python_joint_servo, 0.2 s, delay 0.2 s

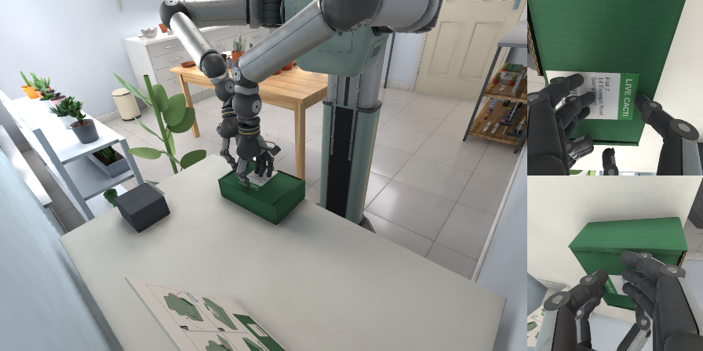R joints 99 45 -125 127 -36 -23 -19, 462 -103 902, 31 35 -88, -95 10 -29, 17, tips 0 -18 144, 23 16 147, 0 16 146, -23 16 146. L joints 102 3 -121 96 -58 6 5, 481 -17 889, 4 0 -100, 100 5 4, 49, tips 0 34 145, 23 -47 147, 0 -33 147, -23 -41 147. Torso joints 772. Base. Camera 949 490 1386, -58 -57 -58, -66 75 -9
right.servo_j([1.721, 0.786, -2.178, 2.211, -0.633, -0.405, -0.324])
right.gripper.move(0.017)
right.move_thumb(0.000, -0.018, 0.144)
right.move_index(0.023, 0.016, 0.147)
right.move_middle(0.000, 0.016, 0.146)
right.move_ring(-0.023, 0.016, 0.146)
left.servo_j([1.772, 0.048, -2.116, 1.674, -1.019, 0.102, 0.091])
left.gripper.move(0.049)
left.move_thumb(0.000, 0.034, 0.145)
left.move_index(0.023, -0.047, 0.147)
left.move_middle(0.000, -0.033, 0.147)
left.move_ring(-0.023, -0.041, 0.147)
torso.move(0.772)
base.move(0.000, 0.000, 0.000)

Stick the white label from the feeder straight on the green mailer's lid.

right.servo_j([1.716, 0.787, -2.179, 2.210, -0.630, -0.401, -0.323])
right.gripper.move(0.020)
right.move_thumb(0.000, -0.020, 0.144)
right.move_index(0.023, 0.037, 0.150)
right.move_middle(0.000, 0.018, 0.146)
right.move_ring(-0.023, 0.019, 0.146)
left.servo_j([1.769, 0.049, -2.126, 1.681, -1.011, 0.063, 0.096])
left.gripper.move(0.055)
left.move_thumb(0.000, 0.039, 0.145)
left.move_index(0.023, -0.024, 0.145)
left.move_middle(0.000, -0.037, 0.146)
left.move_ring(-0.023, -0.034, 0.147)
